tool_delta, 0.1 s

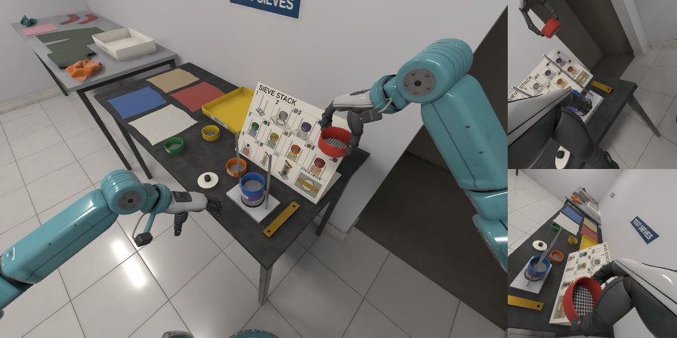R 198 331 397, 0 100 0, -38 0 92, 73, tips 15 4 124, 21 92 126, 5 92 125. L -149 530 284, 0 100 0, -86 0 -50, 96, tips 15 12 123, 21 -106 124, 4 -106 125. Base. Head 0 48. Camera 1448, 0 74 67, 100 0 0

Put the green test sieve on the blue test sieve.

R500500500500500500485t501518499i500489501m500493499 L500500500t500500500i500500500m500500500 B504515486
